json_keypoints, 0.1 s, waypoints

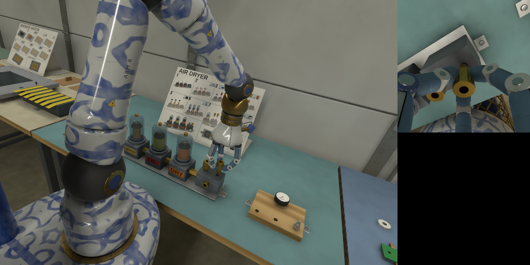R 385 -146 103, -2 1 -100, -87 -50 2, 15, tips 0 -15 145, 13 8 146, -15 8 146. Base. Camera -152 -301 510, 80 36 -48, 47 -87 13
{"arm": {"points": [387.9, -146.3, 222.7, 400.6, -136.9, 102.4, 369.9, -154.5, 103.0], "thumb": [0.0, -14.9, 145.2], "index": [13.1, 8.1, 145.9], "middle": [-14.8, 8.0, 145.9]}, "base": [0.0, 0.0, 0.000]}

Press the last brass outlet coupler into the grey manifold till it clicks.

{"arm": {"points": [387.0, -145.9, 221.0, 393.6, -140.2, 100.9, 375.5, -150.5, 101.2], "thumb": [0.0, 2.7, 135.5], "index": [-11.4, -4.7, 128.9], "middle": [11.6, -6.5, 128.1]}, "base": [0.0, -0.2, 0.000]}
